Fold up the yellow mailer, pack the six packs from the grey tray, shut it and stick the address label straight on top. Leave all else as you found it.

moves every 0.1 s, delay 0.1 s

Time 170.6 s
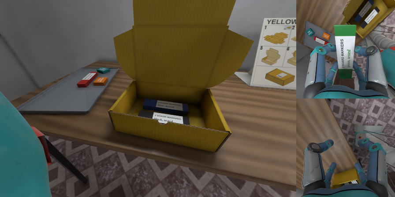C536 R592521262500600500401500490079t500454623i546500623m500546623r454500623e624449200 L474467322499600510594505467050t500531623i533500622m500467622r468500622e408436332 E540536

L559507491500512500500e565500518
L559509491500512500500m501519494e560495509
L553513491501512500500m501519494e552496503
L544519492501512500500m501519494
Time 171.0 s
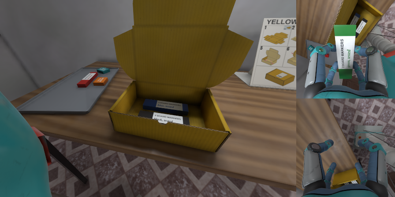C536 R592521262500600500401500490079t500454623i546500623m500546623r454500623e624449200 L501471319499599510587506450050t500531623i533500622m500467622r468500622e436435340 E540536

L528533495501512500500m501519494
L513547498501512500500m501519494
L503555499501512500500m502519494
L500558499501512500500m502519494
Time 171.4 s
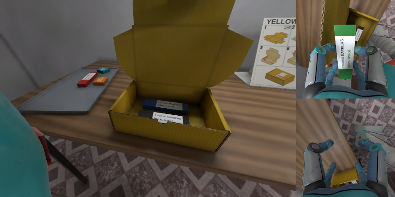C536 R592521262500600500401500490079t500454623i546500623m500546623r454500623e624449200 L514486317500599512576508436050t500531623i533500622m500467622r468500622e450441342 E540536

L499559499501513500500m502519494e499529507
L499559499501513500500m502519494e500534506
Re500500500 L499559499501512500500m502519494e501540505
L499555498500511500500m502519494
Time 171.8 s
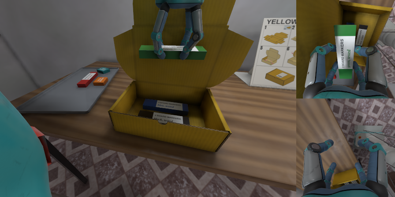C536 R592521262500600500401500490079t500454623i546500623m500546623r454500623e624449200 L515512317502599513562509422050t500531623i533500622m500467622r468500622e451455345 E540536

L499533499500507500500m502519494
L499509499m502519494
Lm502519494
L499498499m502519494
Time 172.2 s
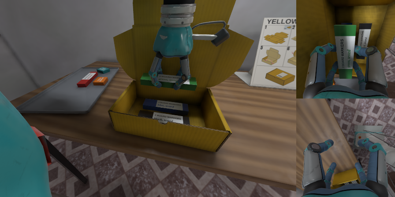C536 R592521262500600500401500490079t500454623i546500623m500546623r454500623e624449200 L515528317503599513553510416050t500531623i533500622m500467622r468500622e451465346 E540536

Lm502519494
Lm502519494
L500501499m502519494
L500514500m502519494
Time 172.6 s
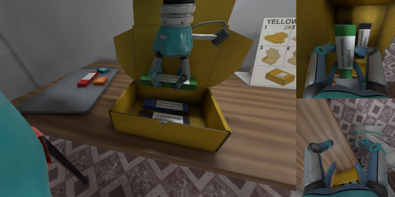C536 R592521262500600500401500490079t500454623i546500623m500546623r454500623e624449200 L515528317503599513553510416050t500531623i533500622m500467622r468500622e451465346 E540536

L499528500m502519494
L499532499m502519494
L499530499m502519494
L500525499m502519494
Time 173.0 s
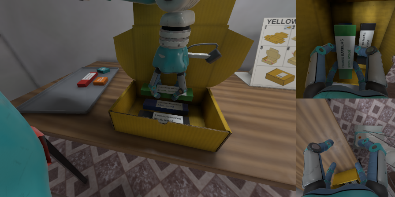C536 R592521262500600500401500490079t500454623i546500623m500546623r454500623e624449200 L515538317503599513553510416050t500531623i533500622m500467622r468500622e452471346 E540536

L500519500m502519494
L500510500m502519494
L499502499m502519494
L499499499m502519494
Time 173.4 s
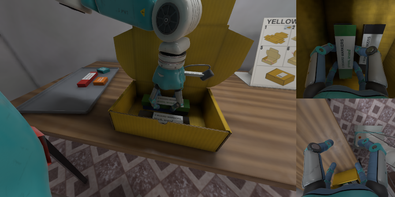C536 R592521262500600500401500490079t500454623i546500623m500546623r454500623e624449200 L515547317503599513553510416050t500531623i533500622m500467622r468500622e452477345 E540536

Lm502519494
Lt500490497i485500496m502514496r513500496
Lt500497499i495500499m501505499r505500499
Lt500501500i501500500m500499500r499500500
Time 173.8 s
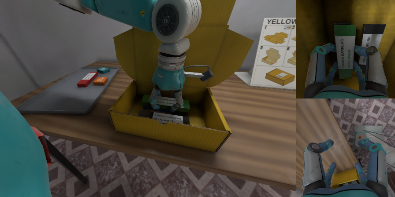C536 R592521262500600500401500490079t500454623i546500623m500546623r454500623e624449200 L515547317503599513553510416050t500531623i533500623m500467623r468500622e452477345 E540536

Lt500502500i502500500m500498500r498500500
Lt500503500i503500500m500497500r497500500
Lt500504500i504500500m500496500r496500500
Lt500513500i513500500m500488500r487500500
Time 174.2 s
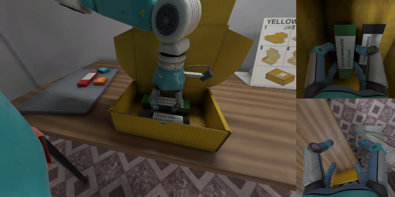C536 R592521262500600500401500490079t500454623i546500623m500546623r454500623e624449200 L515547317503599513553510416056t500534623i536500623m500465623r465500623e452477345 E540536

Lm500488500
Lt500508500i507500500m500492500r492500500
hold
L499496499
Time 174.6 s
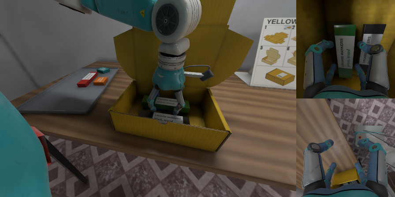C536 R592521262500600500401500490079t500454623i546500623m500546623r454500623e624449200 L515547317503599513553510416078t500546623i547500623m500454623r454500623e452477345 E540536

L499484499
L500469500
L500456500500499500500
L499448500500498500500
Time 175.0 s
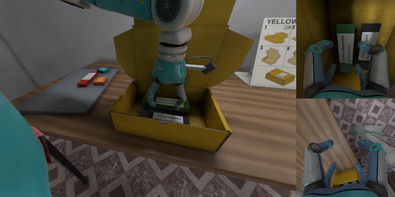C536 R592521262500600500401500490079t500454623i546500623m500546623r454500623e624449200 L515541317503599513553510416079t500546623i546500623m500454623r454500623e452473345 E540536

L500443500500494499500
Re500499500 L500441499499490499500e498464499
L500439499499488500500
L500436500499487500500
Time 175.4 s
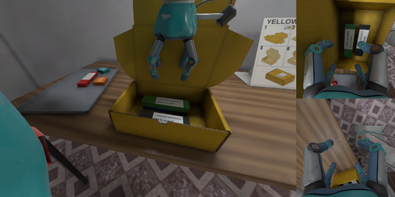C536 R592521262500600500401500490079t500454623i546500623m500546623r454500623e624449200 L515517317503599513561509421079t500546623i546500623m500454623r454500623e450459346 E540536

L499436500499487500500
L499437500499488500500
L499438502499488500500
L498443507500488500500e496465489
